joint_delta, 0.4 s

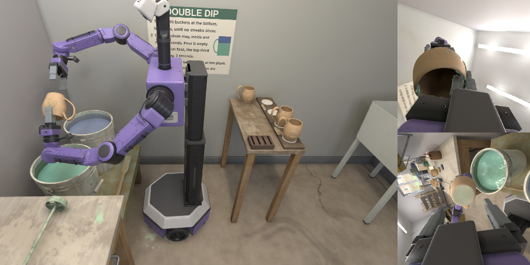R joints 127 22 37 68 36 -78 21, 606 -60 1114, -5 82 -58, 3 -58 -82, 94. L joints 47 23 126 54 48 -101 3, 598 106 1052, 4 -60 80, -5 80 60, 11. Torso joints 734. Base. Camera 13 1076 1629, -11 -79 -60, -99 10 5

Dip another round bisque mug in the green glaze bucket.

R501501500502500501499500 L500499501505501504496489 B500500500
